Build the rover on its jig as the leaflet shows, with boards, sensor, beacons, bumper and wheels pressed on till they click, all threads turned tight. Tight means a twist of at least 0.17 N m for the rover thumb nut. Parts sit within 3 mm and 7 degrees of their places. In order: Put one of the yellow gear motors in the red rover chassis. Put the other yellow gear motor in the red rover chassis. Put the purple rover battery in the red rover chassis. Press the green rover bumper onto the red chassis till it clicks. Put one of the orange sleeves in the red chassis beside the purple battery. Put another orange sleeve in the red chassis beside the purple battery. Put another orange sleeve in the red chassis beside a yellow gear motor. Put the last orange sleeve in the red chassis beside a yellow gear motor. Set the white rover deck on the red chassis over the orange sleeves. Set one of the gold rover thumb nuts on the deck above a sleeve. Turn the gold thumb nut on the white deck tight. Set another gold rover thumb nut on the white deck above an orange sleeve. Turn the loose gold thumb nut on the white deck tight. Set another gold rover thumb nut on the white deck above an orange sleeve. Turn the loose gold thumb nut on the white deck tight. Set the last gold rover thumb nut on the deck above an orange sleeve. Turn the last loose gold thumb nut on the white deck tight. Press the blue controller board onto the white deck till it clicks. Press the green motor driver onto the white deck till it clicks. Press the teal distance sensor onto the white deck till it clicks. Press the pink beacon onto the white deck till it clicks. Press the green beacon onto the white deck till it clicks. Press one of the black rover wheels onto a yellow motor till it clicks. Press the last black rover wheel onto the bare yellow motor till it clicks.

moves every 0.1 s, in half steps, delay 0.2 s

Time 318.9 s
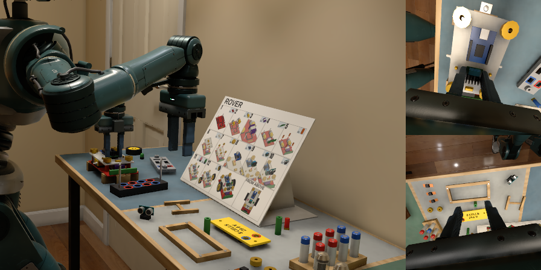C512 R492572522500600500442500581045e448539466 L437608644499600501588500548029e395555705

L500532500
hold
hold
L500518500
L500506500
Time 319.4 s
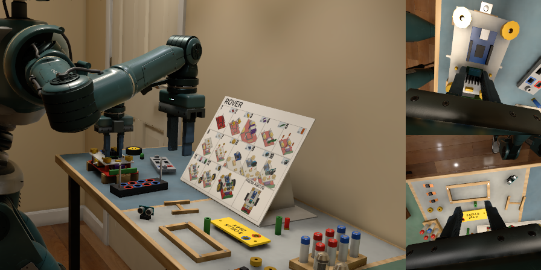C512 R492572522500600500442500581045e448539466 L437608644500600501588500548029e395555705

L500500500
L500496500
hold
hold
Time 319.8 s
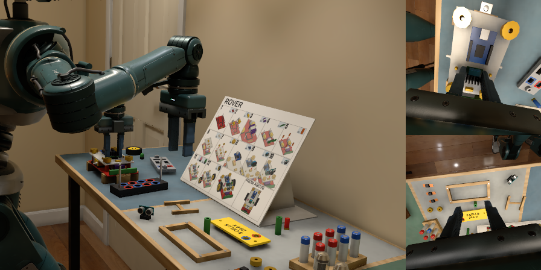C512 R492572522500600500442500581045e448539466 L437608644500600501588500548029e395555705

L500498500
L500500500500500500510
L500500500500500500508
hold
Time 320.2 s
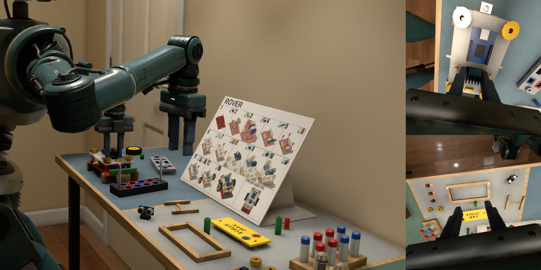C512 R492571522500600500442500581045e448539466 L437608644499600501588500548029e395555705

hold
L500498500
L500480500
L500462500
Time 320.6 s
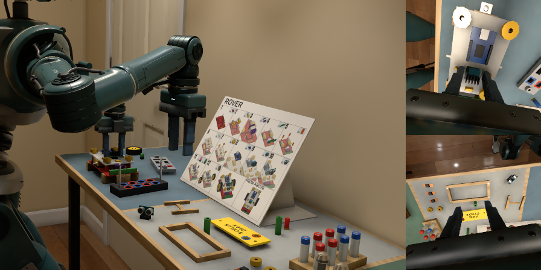C512 R492572522500600500442500581045e448539466 L437608644499600501588500548037e395555705

L498458499
L500462500
L500478500
L500492500
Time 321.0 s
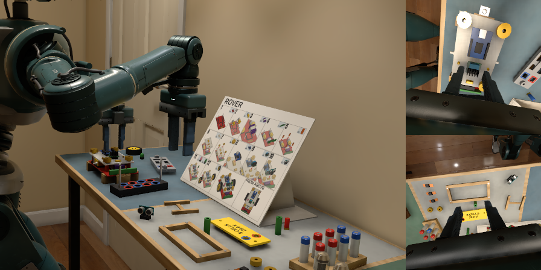C512 R492572522500600500442500581045e448539466 L437600644499600501588500548037e396552706

hold
hold
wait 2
R496504525500512500500 L499472502
R489516548500528500487 L495440506500498500500
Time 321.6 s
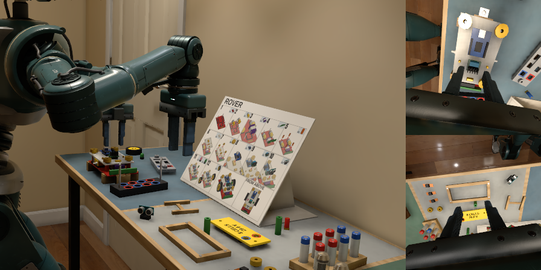C512 R492572522500600500442500581045e448539466 L437598644499600501588500548037e396551706

R485548563500544500500 L486418524500492500500
R484580567500558500500 L469412545500484500500e456434532
R483594571500564500500 L451430571500466500500e412430542
R484596577501566498500 L438458589500452500500e375454540
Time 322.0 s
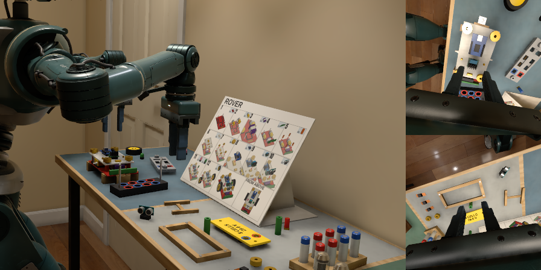C512 R490579533500600499463501593032e452535468 L435585647499600501586500552037e395545708

R490596579500566497500 L432478600499448502500e354474528
R492592573501564498500e584484568 L430488603499448502500
R466576552501550498500 L430490603500450500500
R432558527503530500500 L430492600500450500500
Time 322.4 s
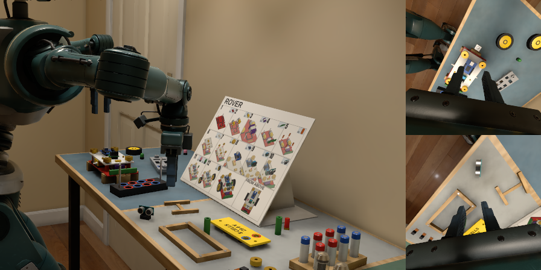C512 R487599549500600498511502599032e467527477 L421576667499600500563501577037e371535715

R428534509501514498500e507520503 L428490601500450500500
R443518500501506498500 L430490603502452501500
R470508499 L435492597502454501500
R490502500 L440492587502458501500
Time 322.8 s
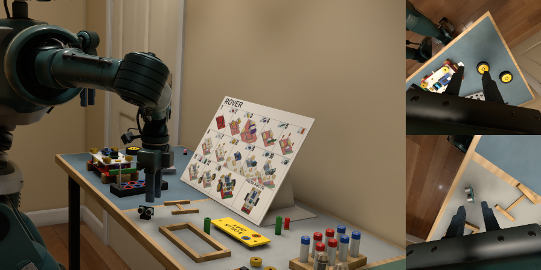C512 R473611554500600499531501595032e474530484 L404574691500600499526501596037e332529709

L451494571502466501500
L466496552502476501500
L483498527501486498500
hold
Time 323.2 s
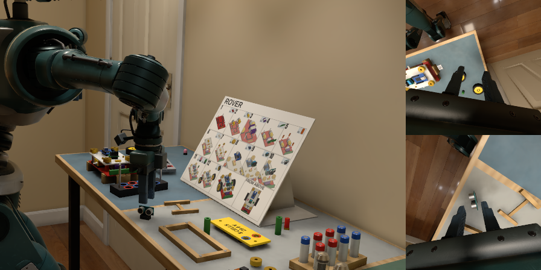C512 R472611554500600500531500595032e474530483 L394573705500600499502501600037e321527703

L500500500
hold
R500504500
R497522500
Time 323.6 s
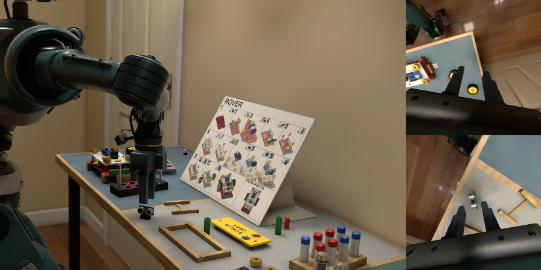C512 R472611554500600500531500595032e474530483 L393572708501600500498500600037e318526701

R496542502
R496544502
R497532500502500501468e504516508
R500516500e499512502
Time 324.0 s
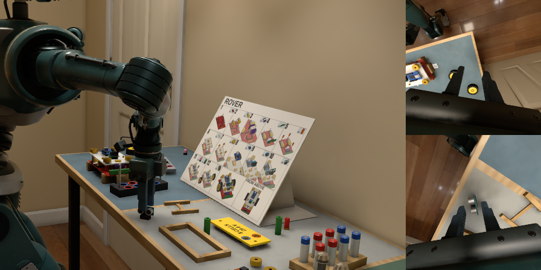C512 R472617554500600499531500595032e476532485 L393572708501600500498500600037e318526701

Re497506497
hold
R500500500
hold
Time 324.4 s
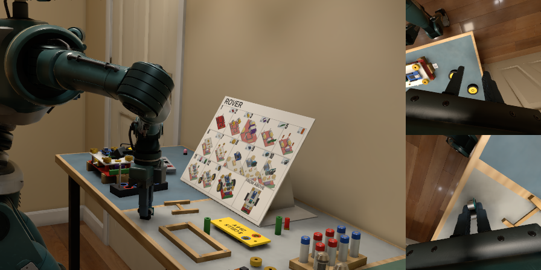C512 R472620554500600500531500595013e476534486 L393572707501600500498500600037e318526701

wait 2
R508472506500498500500
R519446521500490500500
R531436551498474499500
R537440581497458500500
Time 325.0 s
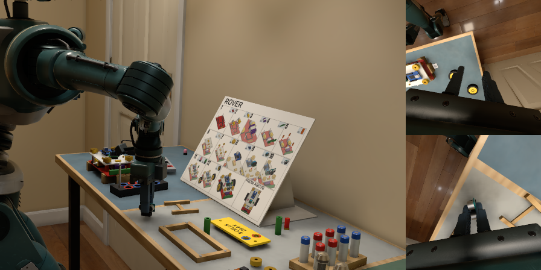C512 R473616555500600500530500595012e476533485 L393572707501600500498500600037e318526701

R533456606499450502500
R519472616502450501500e562478617
R491480616503468500500e551482621
R462478614501492498500e540486625
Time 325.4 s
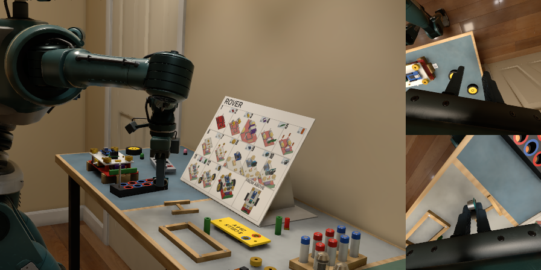C512 R479605574499600499499501600012e486529499 L393573708501600500498500600037e318526701

R432480600500516500500
R414480587500530500500
R406480581502526501500
R407482584e495494624
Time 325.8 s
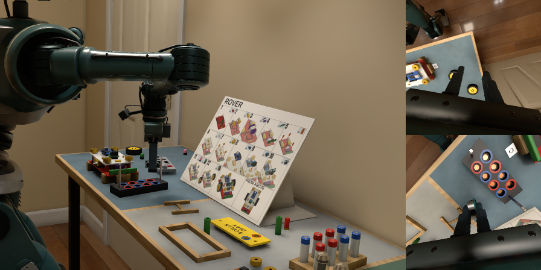C512 R469600597500600499498501600012e495526526 L393573708500600500498500600037e318525701

R414488587502482501500
R424494591500452500500
R440502590500434500500
R455510587502430501500
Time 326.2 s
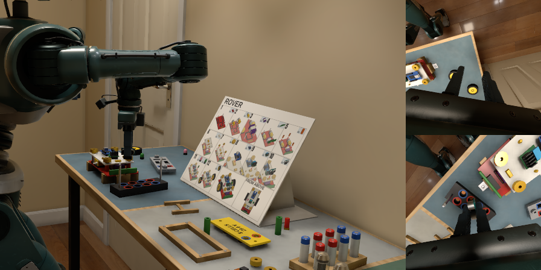C512 R450597615500600499495501600012e494525553 L393573708500600500498500600037e318525701

R478516572502448501500
R496520553503470500500
R503514528
hold
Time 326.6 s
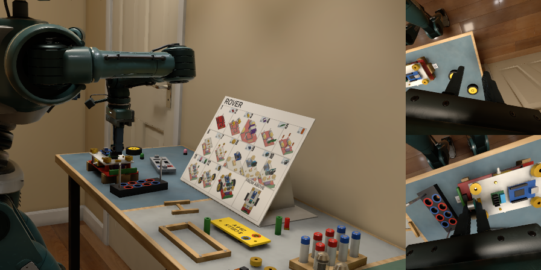C512 R442599632500600499454501589012e487528573 L393573708501600500498500600037e318525701

R503500500500500500500
hold
hold
R500510500
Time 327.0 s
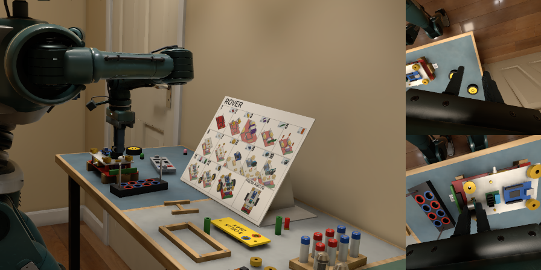C512 R442601634500600500452500588012e486529575 L393572707501600500498500600037e318525701

R498518499500498500500
R498516499
R500510500
R499510502
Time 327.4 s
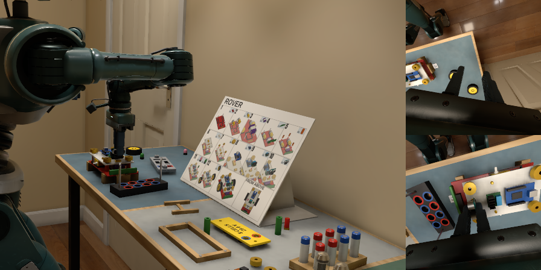C512 R442603634500600500451500587012e486530575 L393572707501600500498500600037e318525701

R499512502
R500514500
R500514500
R501514498
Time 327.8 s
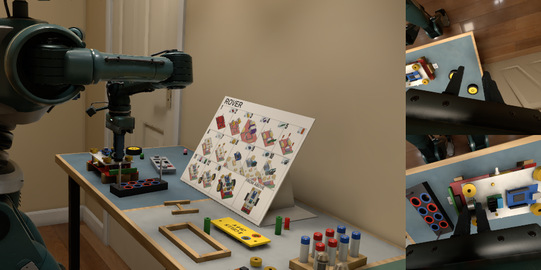C512 R442605634499600500451500587012e486532576 L393572707501600500498500600037e318525701

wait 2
R501520498
R501524498
R501530498
R501534498
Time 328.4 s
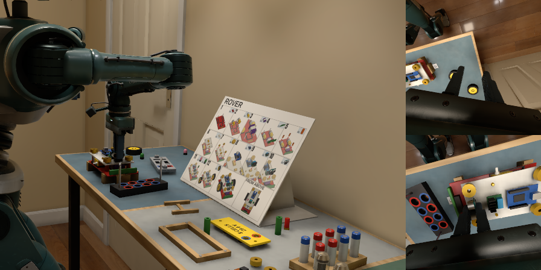C512 R442605634500600500451500587012e486532576 L393572707501600500498500600037e318525701

hold
R501530498
R501520498
R501508498
R501502498
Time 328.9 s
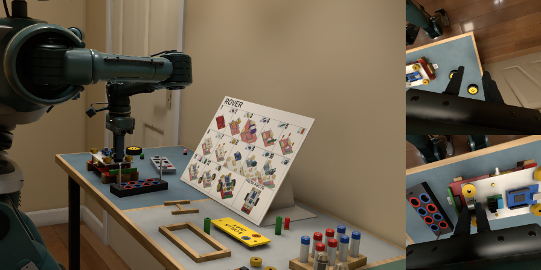C512 R442606634500600500451500587012e486532576 L393572707501600500498500600037e318525701

R501498498
hold
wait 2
R500500500
R500502500500500500510
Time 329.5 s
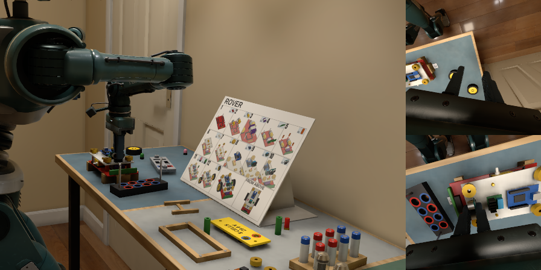C512 R442606634500600500451500587012e486532576 L393572708501600500498500600037e318525701

R500502500500500500509
hold
hold
R500498500
R500480500
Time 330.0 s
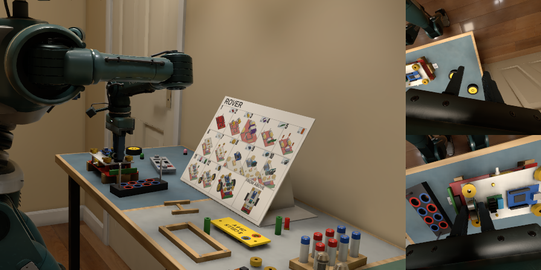C512 R442606634500600500451500587021e486532576 L393572707501600500498500600037e318525701

R500462500
R500456500
R500464500
R499478502
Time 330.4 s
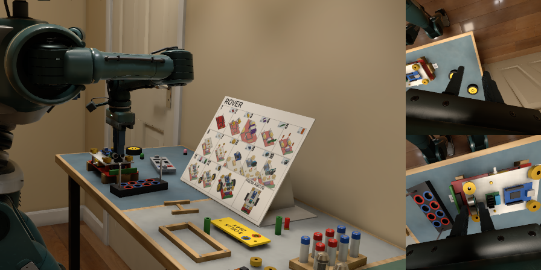C512 R442600634500600500451500587021e486530575 L393572707501600500498500600037e318525701

hold
R500500500
hold
R501496498 L504502501500500500496
R501470498 L532510505501502496500
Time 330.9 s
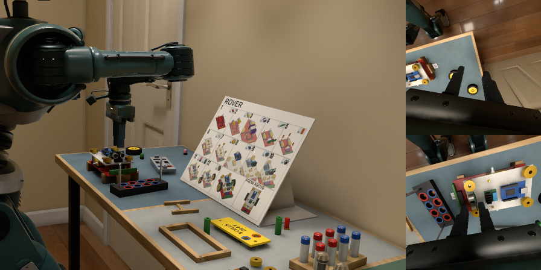C512 R442596634500600500451500587021e486527575 L393572707501600500498500600037e318525701

R502440494 L565518512500504490500
R513418472500504500500 L596528518499506482500
R525412443499510502500 L619534521500508477500
R538434415500518500500 L629534522500508474500
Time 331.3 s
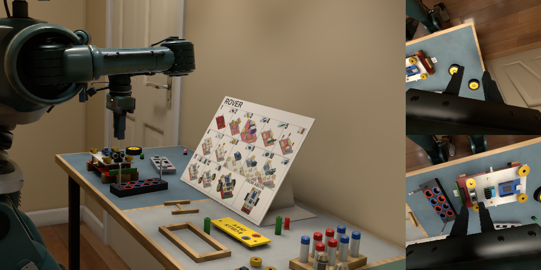C512 R443588633500600500451500587021e487524574 L402575709505600500500500600033e323527704

R546464396500524500500e530470383 L632534522500508474500
R551486387499526502500e525486371 L630536523500508474500
R551494382499526502500 L630536523500508474500
R553496381498524499500 L630534523499508473500
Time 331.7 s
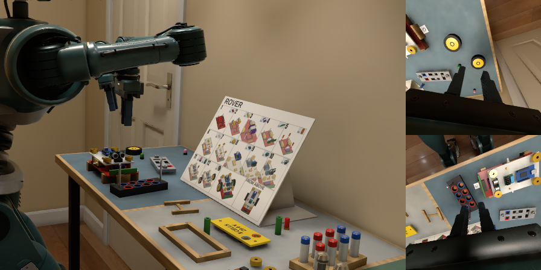C512 R451576614500600501464499593021e493515555 L430583714523597498506501600033e340532712

R553498381498524499500 L629534522499508473500e583526508
R553498381497524500500 L630534523499506473500
R553498381497524500500 L630532523497506475500
R551496382499524502500 L629534522497508475500
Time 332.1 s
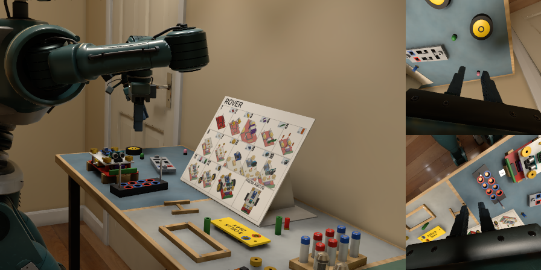C512 R463574589500600501481499598021e494516524 L457591719540591495512501599033e358539715

R551496382500526500500 L625538524499508476500
R553496381498526499500 L607554520499506479500
R553496381497524500500 L586568515499504482500
R553496381497524500500 L550570512499502489500
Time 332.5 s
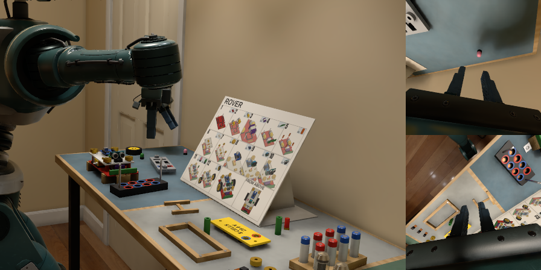C512 R474573564500600501500499600021e481522492 L485599723554583490518500598033e379547713

R553498381498524499500 L521558506
R552498385498524499500 L503532503
R547498394497522500500
R538498415497516500500e449520477 L500500503
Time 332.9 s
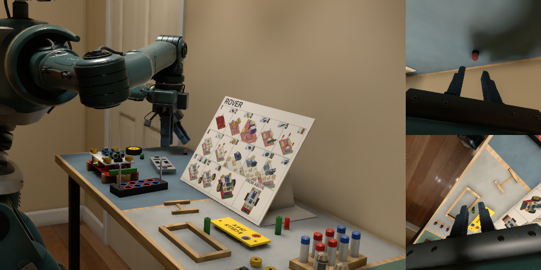C512 R485572539500600501517499598021e459529471 L494612725559580487520501598033e391555706

R526500439498512499500e464518487
R514500467
hold
R501502498
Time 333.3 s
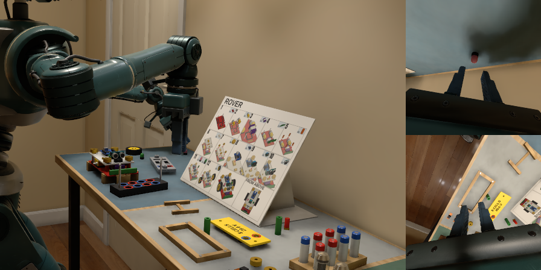C512 R492572523500600500528500596021e447533465 L494613725560579488520500598033e391556706

hold
hold
hold
L500520497501500498500
L499540494
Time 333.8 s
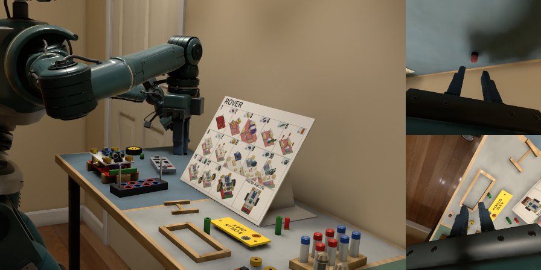C512 R492572522500600500528500596021e446533465 L494613725560579488520500598033e392556706

L499542494
L501530498500500500467
L500516500
L500506500
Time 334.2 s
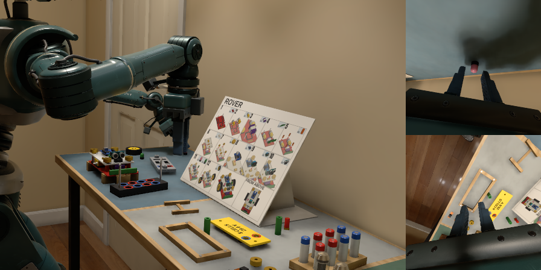C512 R492572522500600500528500596021e446533465 L494619724560579488520500598033e392558705

hold
hold
hold
hold
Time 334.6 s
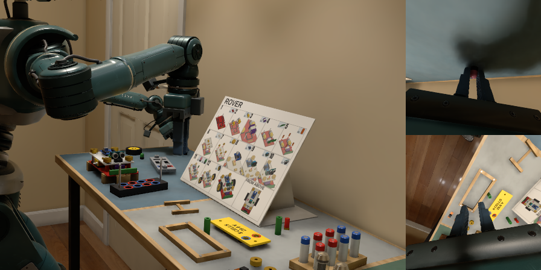C512 R492572522500600500528500596021e446533465 L494621724560579488520499598014e393559704

hold
L500466500
L500430500
L495398496
L489388481500506500500
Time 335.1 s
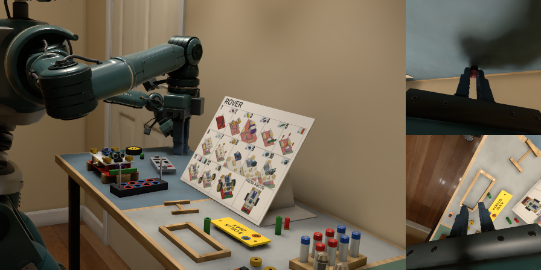C512 R492572522500600500528500596021e446533465 L494616724560579488520499598013e392558705

L467414448500536500500
L444454414499570502500
L426484391499588502500
L419498381497594500500
